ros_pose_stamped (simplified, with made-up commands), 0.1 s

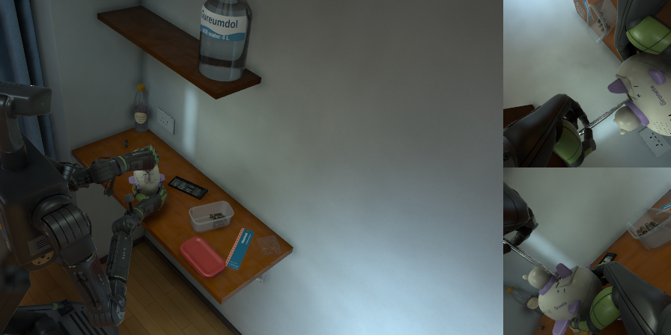R 460 17 80, 46 88 -11, 89 -46 -3, 73, tips 16 3 125, 21 92 126, 4 90 125, -12 85 121, -28 104 102. L 475 29 243, 76 64 -6, -64 76 6, 0, tips 18 -35 106, 19 -52 107, 6 -45 62, -10 -43 56, -22 -42 51. Base. Camera -286 -1063 1271, 61 49 -62, 71 -69 14
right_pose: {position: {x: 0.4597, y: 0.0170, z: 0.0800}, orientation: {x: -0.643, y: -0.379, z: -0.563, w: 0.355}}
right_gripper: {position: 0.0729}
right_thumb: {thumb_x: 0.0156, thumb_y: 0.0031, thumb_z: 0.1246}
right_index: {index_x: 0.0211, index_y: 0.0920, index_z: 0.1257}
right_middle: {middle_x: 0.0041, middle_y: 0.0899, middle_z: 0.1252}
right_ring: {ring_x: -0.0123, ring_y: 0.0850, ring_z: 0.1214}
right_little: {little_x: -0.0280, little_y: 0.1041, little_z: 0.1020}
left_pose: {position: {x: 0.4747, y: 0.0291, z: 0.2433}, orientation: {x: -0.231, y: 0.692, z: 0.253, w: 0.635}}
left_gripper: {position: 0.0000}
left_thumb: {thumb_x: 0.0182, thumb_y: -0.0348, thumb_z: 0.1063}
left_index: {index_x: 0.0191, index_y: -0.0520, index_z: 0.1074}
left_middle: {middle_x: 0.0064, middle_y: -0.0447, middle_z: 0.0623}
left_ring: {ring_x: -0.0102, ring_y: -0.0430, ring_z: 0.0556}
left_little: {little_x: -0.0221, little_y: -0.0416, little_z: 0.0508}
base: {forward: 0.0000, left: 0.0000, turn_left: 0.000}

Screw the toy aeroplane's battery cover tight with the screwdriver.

right_pose: {position: {x: 0.4600, y: 0.0168, z: 0.0797}, orientation: {x: -0.643, y: -0.378, z: -0.564, w: 0.356}}
right_gripper: {position: 0.0584}
right_thumb: {thumb_x: 0.0190, thumb_y: 0.0571, thumb_z: 0.1117}
right_index: {index_x: 0.0198, index_y: 0.0550, index_z: 0.1208}
right_middle: {middle_x: 0.0050, middle_y: 0.0701, middle_z: 0.1229}
right_little: {little_x: -0.0281, little_y: 0.1048, little_z: 0.1013}
left_pose: {position: {x: 0.4747, y: 0.0288, z: 0.2435}, orientation: {x: -0.231, y: 0.692, z: 0.253, w: 0.635}}
left_thumb: {thumb_x: 0.0196, thumb_y: -0.0479, thumb_z: 0.1005}
left_index: {index_x: 0.0233, index_y: -0.0361, index_z: 0.0935}
left_middle: {middle_x: 0.0063, middle_y: -0.0447, middle_z: 0.0625}
left_ring: {ring_x: -0.0104, ring_y: -0.0429, ring_z: 0.0552}
left_little: {little_x: -0.0216, little_y: -0.0416, little_z: 0.0511}
base: {forward: 0.0000, left: -0.0002, turn_left: 0.000}
